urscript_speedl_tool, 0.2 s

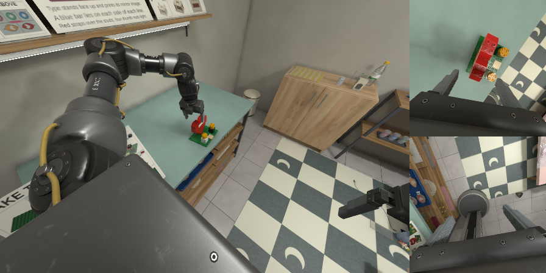R 327 294 33, 0 100 0, 77 0 -64, 110. L -49 483 577, 9 98 17, 95 -4 -32, 83. Base. Head 40 47. Camera 644, 1 74 68, 100 -1 0

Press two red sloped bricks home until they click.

speedl(in_tool([0.000, 0.000, 0.000, 0.00, 0.00, 0.00]), a=5) # right
rq_move(0) # right
speedl(in_tool([0.053, 0.014, -0.003, 0.11, -0.23, -1.69]), a=5) # left
rq_move(61) # left
set_base([0.000, 0.000, 0.00])
set_head([0.00, 0.00])
